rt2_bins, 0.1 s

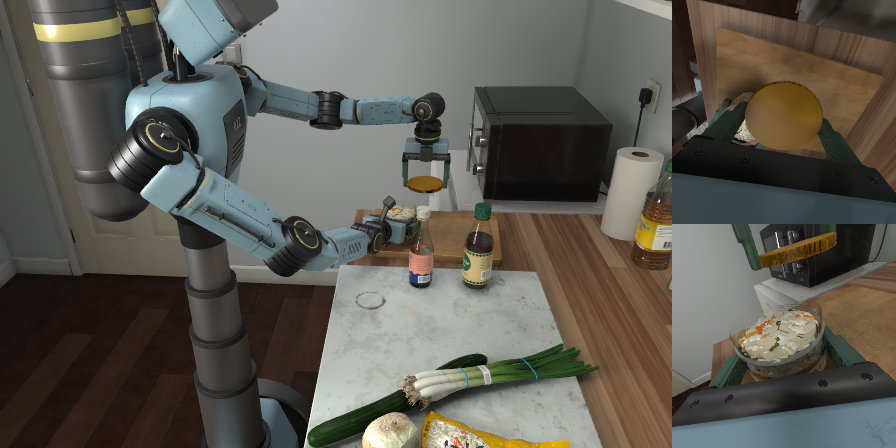R 448 287 42, 39 89 -22, 91 -41 -1, 93. L 514 345 133, 0 -1 -100, 100 -6 0, 96. Camera 447 -1073 751, -11 88 -47, 99 11 -3

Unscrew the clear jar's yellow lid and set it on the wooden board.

0 128 128 128 128 128 128 61 135 133 114 128 128 128 54
